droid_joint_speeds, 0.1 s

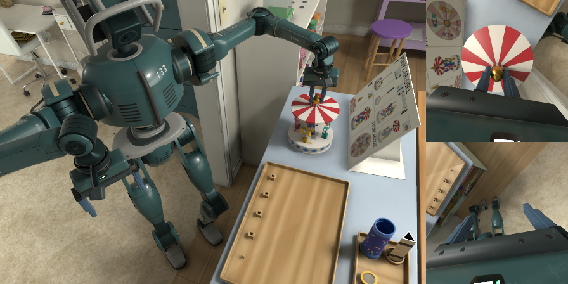R joints 117 53 -93 118 -67 99 -113, 365 -200 373, 0 0 -100, 0 -100 0, 110. L joints 97 109 -97 106 -92 90 130, 270 564 216, 0 0 -100, -74 -67 0, 27. Torso joints 421. Base. Camera 850 -165 940, -63 30 -72, 53 84 -11

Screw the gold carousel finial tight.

[0.00, 0.00, 0.00, 0.00, 0.00, 0.00, 0.00, 0.00, 0.00, 0.00, 0.00, 0.00, 0.00, 0.00, 0.00, 1.00, 0.000, 0.000, 0.000, 0.00]
